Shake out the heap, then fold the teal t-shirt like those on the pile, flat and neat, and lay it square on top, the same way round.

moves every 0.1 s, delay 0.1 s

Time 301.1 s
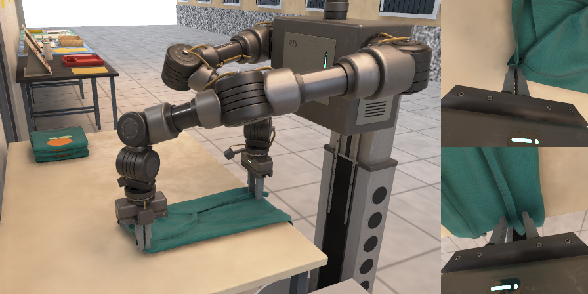C521 R528644517500600500458500591023e474548523 L456643449500600500591500542004e512549442

R500500500500500500490
R500500500500500500490
R500500500500500500494
R500500500500500500494
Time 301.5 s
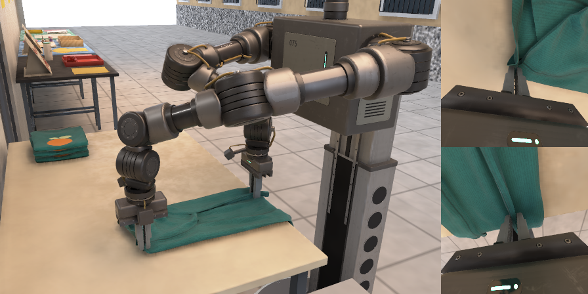C521 R528644517500600500458500591006e474548523 L456643449500600500591500542004e512549442

hold
hold
hold
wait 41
R501497499
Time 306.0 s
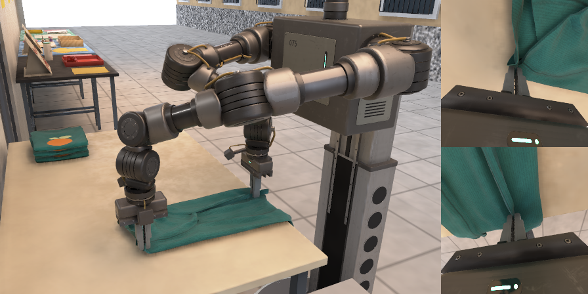C521 R528644517500600500458500591003e474548523 L456643449500600500591500542004e512549442

R501494497
R501492496500500500495
R502493496
R502493496
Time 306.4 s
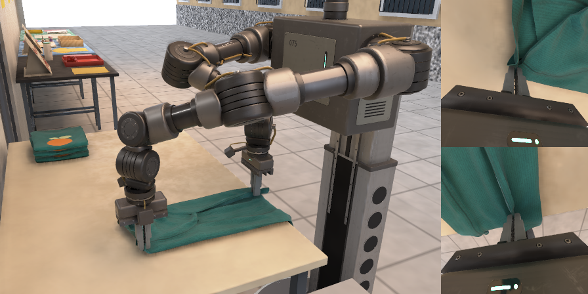C521 R529641516500600500458500591003e474546522 L456643449500600500591500542004e512549442

R502493496
R502496495503500501500
R503499493505500502500
R504500492507500503500
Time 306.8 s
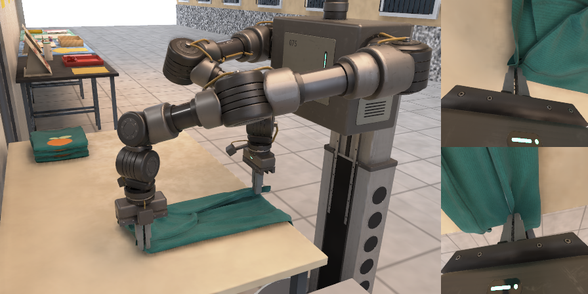C521 R529640514499600503458496591003e477544519 L456643449500600500591500542004e512549442

R504500492507500504500
R503502494507500504500
R503505496507500504500
R502507497508500503500
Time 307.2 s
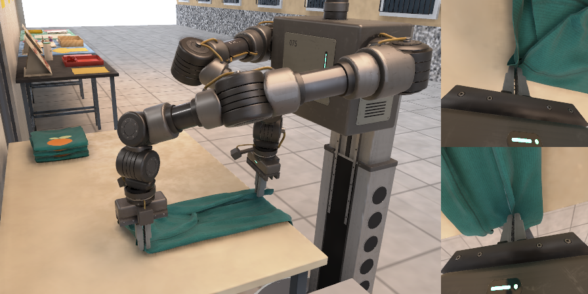C521 R531641511493599513458485590003e484543513 L456643449500600500591500542004e512549442

R502506497508500503500
R501504498
R501501499
hold
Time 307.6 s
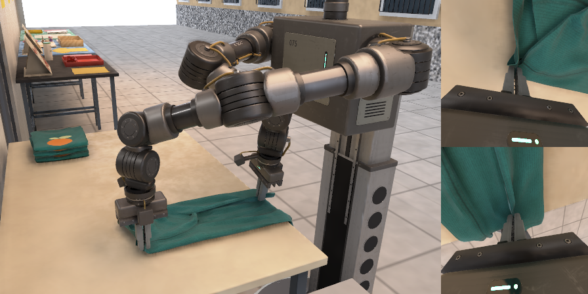C521 R531642510491597520459478588003e488545510 L456643449500600500591500542004e512549442

hold
hold
hold
R500500500501500500522
hold
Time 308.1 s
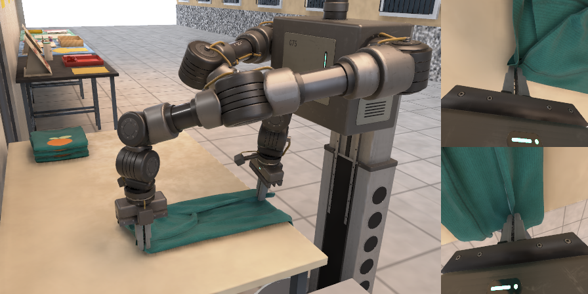C521 R531642510491598520459478588003e488544510 L456643449500600500591500542004e512549442

hold
hold
R501497499498500500500
R502490497496500499500
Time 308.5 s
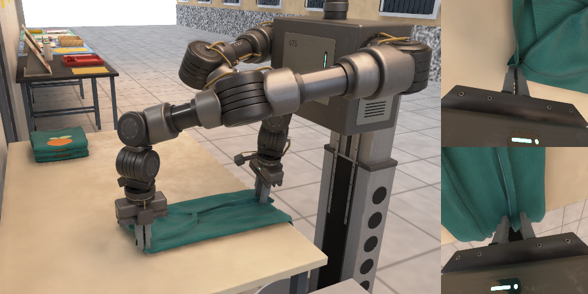C521 R531642510491597521459477588025e488544510 L456643449500600500591500542004e512549442

R502484496493500497504
R502481496492500496500
R503484493492500496505
R506492485493500497500
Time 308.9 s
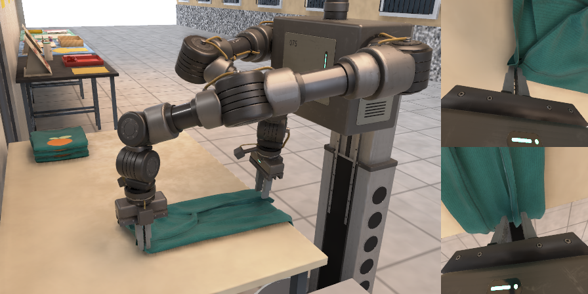C521 R532636508495599511458487590030e483539513 L456643449500600500591500542004e512549441

R509499479493500497500
R510501476492500496500
R509501477492500496503
R509502477492500497500
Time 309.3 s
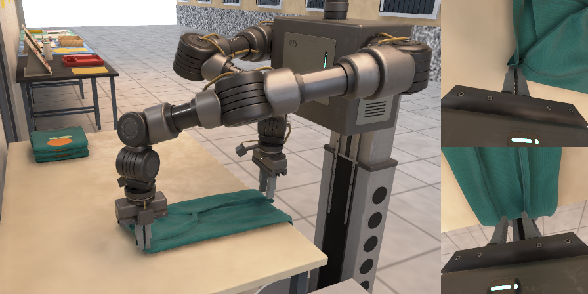C521 R536635500500600501458499591033e483540513 L456643449500600500591500542004e512549441

R508502480494500497500
R505501488496500498500
hold
hold
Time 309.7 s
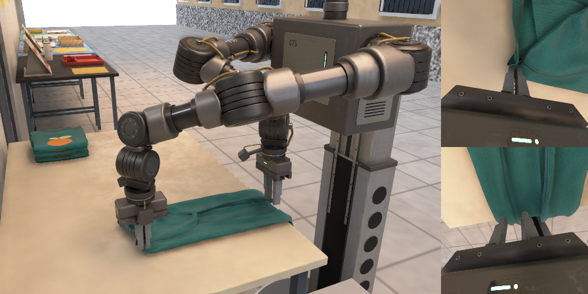C521 R538636494503600494458507590033e483542514 L456643449500600500591500542004e512549442

hold
hold
R498505499502500501500
R497510497504500502500
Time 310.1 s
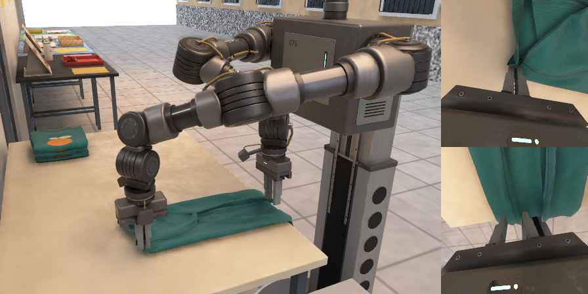C521 R538636494503600494458507590033e483542513 L456643449500600500591500542004e512549442

R496513496505500502500e507503494
R496514497504500502500
R497514498
R499514500
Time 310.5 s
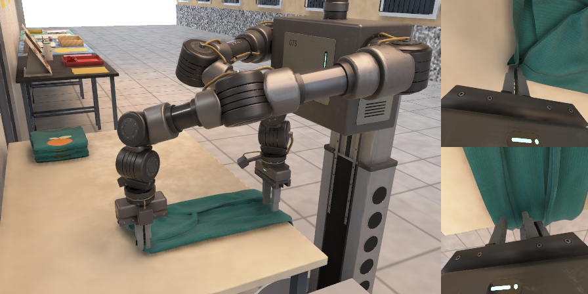C521 R537641492500600500458500591033e486545511 L456643449500600500591500542004e512549442

R499509500500500500500
hold
R500500500
R500500500500500500468
